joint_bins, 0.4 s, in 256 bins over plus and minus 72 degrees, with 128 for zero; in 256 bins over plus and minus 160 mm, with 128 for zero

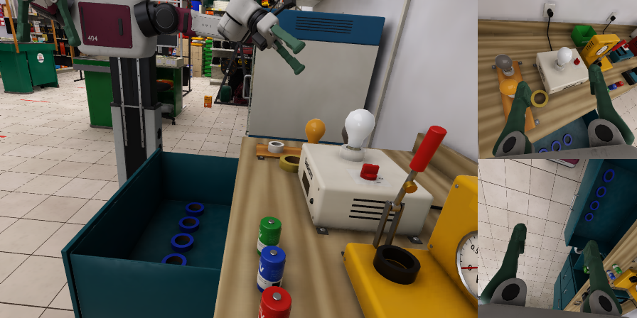R joints 108 -4 5 -157 104 -152, 521 75 567, 0 0 -100, 0 100 0, 100. L joints 1 85 107 29 -78 -67, 436 635 564, 46 71 -53, 86 -20 47, 100. Torso joints 789. Camera 1170 533 594, -92 -3 -39, -6 100 7

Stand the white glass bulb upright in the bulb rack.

128 128 127 128 128 128 255 127 116 105 95 167 89 255 128
